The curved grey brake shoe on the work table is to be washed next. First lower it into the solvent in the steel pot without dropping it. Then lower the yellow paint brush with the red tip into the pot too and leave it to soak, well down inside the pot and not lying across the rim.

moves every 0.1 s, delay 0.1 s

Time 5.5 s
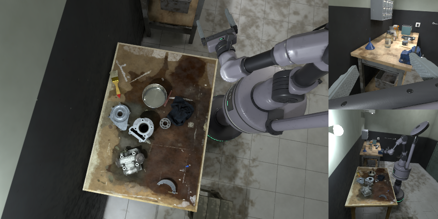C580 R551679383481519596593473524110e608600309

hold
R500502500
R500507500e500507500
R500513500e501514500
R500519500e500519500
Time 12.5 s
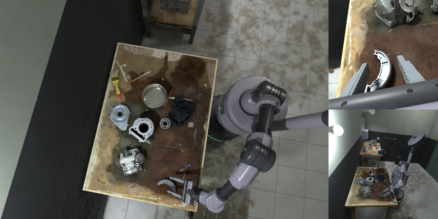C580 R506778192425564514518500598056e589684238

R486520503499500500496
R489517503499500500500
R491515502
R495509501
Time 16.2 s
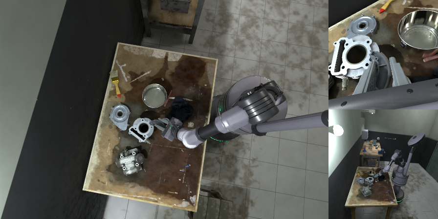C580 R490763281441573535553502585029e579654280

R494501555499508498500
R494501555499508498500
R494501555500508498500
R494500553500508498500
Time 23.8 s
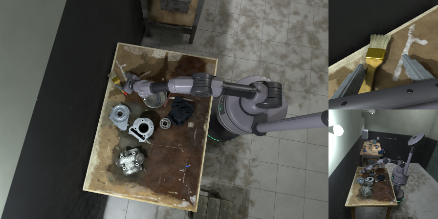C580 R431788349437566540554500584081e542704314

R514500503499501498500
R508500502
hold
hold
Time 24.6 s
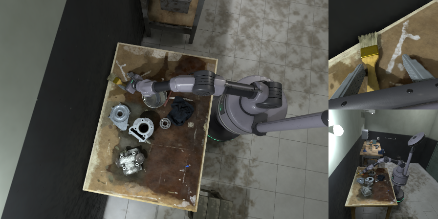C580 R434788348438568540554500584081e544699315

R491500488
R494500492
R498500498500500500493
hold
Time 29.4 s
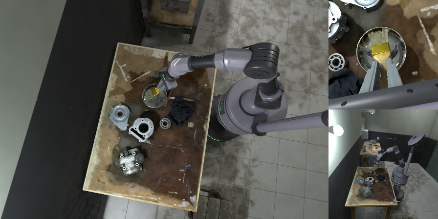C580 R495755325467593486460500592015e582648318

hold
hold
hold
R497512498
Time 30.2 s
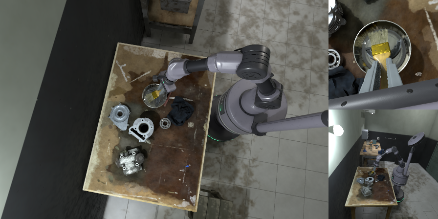C580 R494765323470594486458500591015e577652318

R494526498
R495519498
R496513498
R498507499
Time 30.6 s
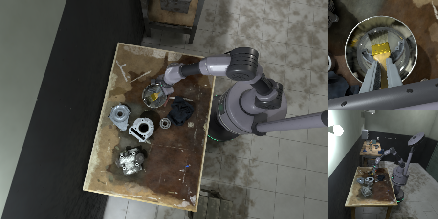C580 R491775323470595486458500591015e570657319

hold
hold
R500501500500500500522
hold
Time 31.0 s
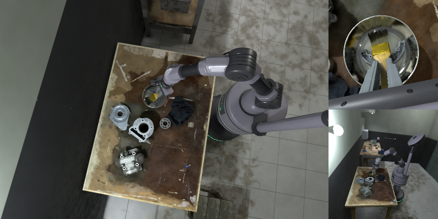C580 R491776322470594486458500591015e569658319

hold
R500500500
hold
hold
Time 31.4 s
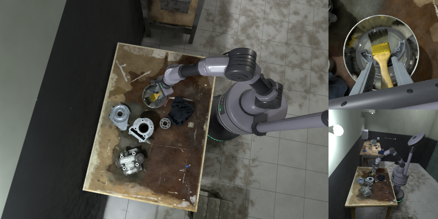C580 R491777322470594486458500591037e568658319

R501494500
R502483501
R503471502500500500506
R503460502
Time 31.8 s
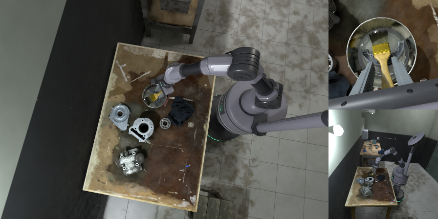C580 R492772323470594486458500591037e570657319

R504452502499500500530
R505449502
R505452503500499499527
R504458502
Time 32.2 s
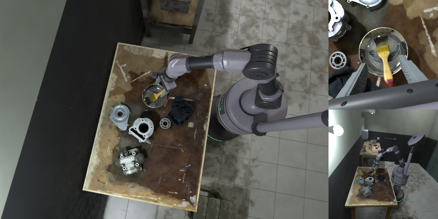C580 R494751323469594486458500591077e581649317

R503470502
R502486501
hold
hold
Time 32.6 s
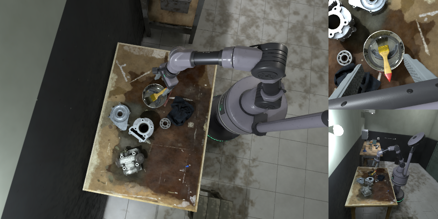C580 R495740324470594486458500591085e586645316

hold
hold
hold
hold
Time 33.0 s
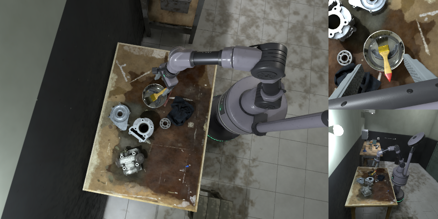C580 R495741324470594486458500591085e586645316

hold
hold
hold
hold
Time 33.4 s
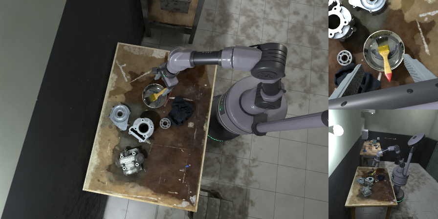C580 R495741324470594486458500591085e586645316

hold
hold
hold
hold
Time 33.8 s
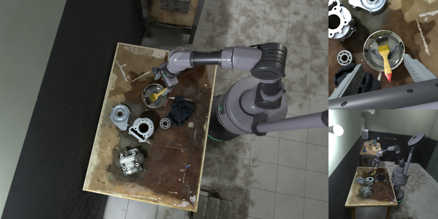C580 R495741324470594486458500591085e586645316

done
